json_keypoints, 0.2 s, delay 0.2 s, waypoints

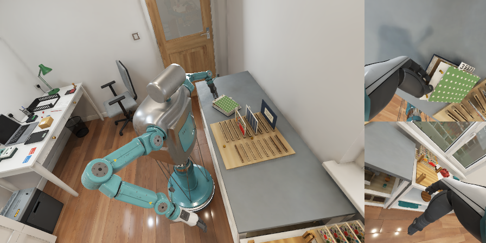R 322 -467 163, 0 0 -100, 100 0 0, 96, tips 15 -12 123, 21 106 124, 4 106 125. L 159 615 73, 57 -77 -27, 13 -25 96, 11, tips 15 -33 124, 21 -59 125, 2 -59 125. Base. Camera 549 -661 1076, -40 61 -68, 91 37 -20
{"right": {"points": [322.4, -466.6, 283.2, 264.5, -466.6, 163.1, 380.5, -466.5, 163.2], "thumb": [15.0, -12.0, 123.1], "index": [21.2, 105.6, 124.3], "middle": [4.0, 106.3, 125.3]}, "left": {"points": [90.0, 707.1, 105.7, 160.8, 610.7, 87.7, 156.8, 618.4, 57.7], "thumb": [15.4, -32.8, 123.6], "index": [20.8, -59.2, 125.0], "middle": [1.8, -58.8, 124.7]}, "base": [0.0, 0.0, 0.000]}

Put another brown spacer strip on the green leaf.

{"right": {"points": [322.5, -466.8, 282.9, 264.6, -466.8, 162.9, 380.6, -466.7, 162.9]}, "left": {"points": [74.2, 717.9, 119.5, 144.9, 621.1, 102.2, 140.8, 629.1, 71.0], "thumb": [15.4, -33.1, 124.3], "index": [20.7, -60.4, 125.1], "middle": [3.8, -60.8, 125.7]}, "base": [-0.3, 0.4, 0.000]}
